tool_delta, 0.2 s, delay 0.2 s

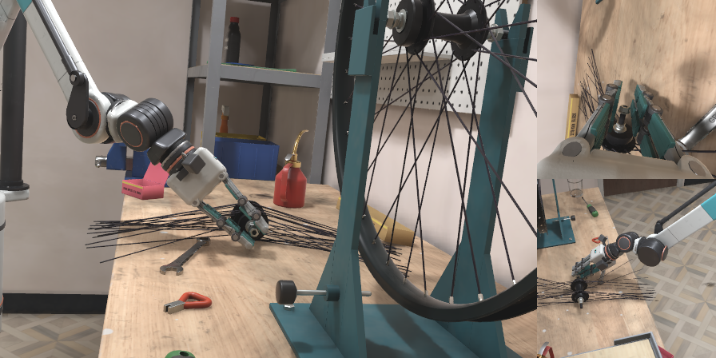R -7 235 939, 77 63 -9, -64 77 -8, 23. Camera 275, 1 15 99, 100 -10 0

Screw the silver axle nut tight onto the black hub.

R501504501535500508477
